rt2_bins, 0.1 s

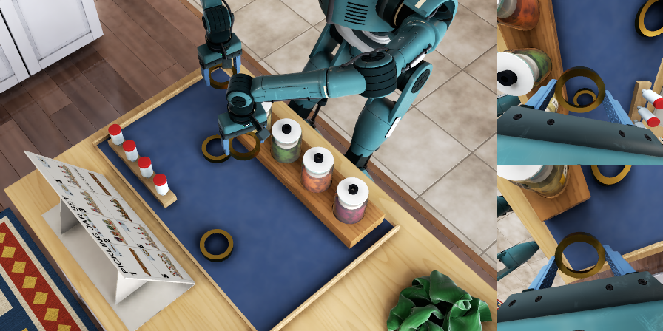R 426 -138 124, 0 0 -100, 98 -20 0, 83. L 544 98 151, 0 0 -100, 95 -31 0, 84. Base. Camera 1124 849 1497, -34 -43 -84, -76 65 -2

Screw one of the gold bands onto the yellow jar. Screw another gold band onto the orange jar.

0 128 135 136 128 128 162 89 123 136 137 128 128 142 87 128 128 128
